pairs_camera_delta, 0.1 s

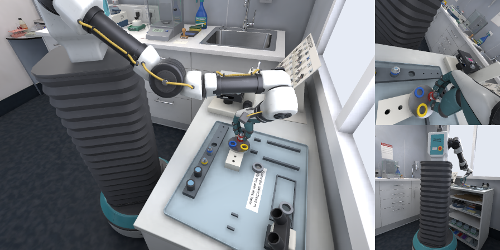R 200 35 713, 3 76 65, -41 -58 70, 24, tips 15 27 124, 23 66 125, 6 66 125, -10 40 66, -21 40 60. Base. Camera 1382, -3 -76 -65

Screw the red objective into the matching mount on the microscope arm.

position x=+1 y=+0 z=+1 rotation rx=-0.1 ry=+0.0 rz=+0.1 grip=-8 thumb thumb_x=+0 thumb_y=+4 thumb_z=+0 index index_x=+0 index_y=-4 index_z=+0 middle middle_x=+0 middle_y=-5 middle_z=+0 ring ring_x=+0 ring_y=+0 ring_z=-1 little little_x=+0 little_y=+0 little_z=+0 | base forward=+0 left=+0 turn_left=+0.0
